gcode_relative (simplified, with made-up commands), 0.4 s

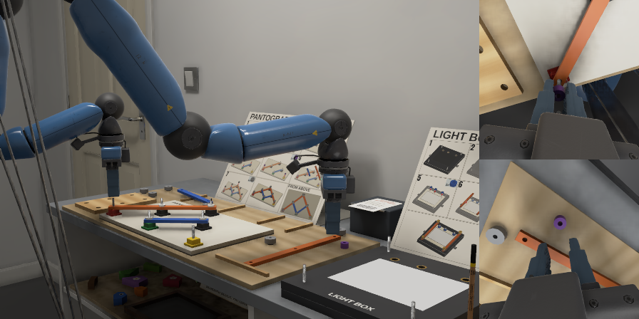R 545 -432 889, 0 1 -100, -71 -70 0, 28. L 307 116 918, 0 0 -100, -51 -86 0, 17. Base. Camera -429 -1256 1248, 64 75 -16, 76 -65 -1

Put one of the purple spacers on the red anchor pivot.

T1 G91 G1 X12.4 Y-19.2 Z-2.8 A0.3 B0.3 C-0.5 S28.3
T2 G91 G1 X0.0 Y0.0 Z0.0 A0.0 B0.0 C0.0 S0.5
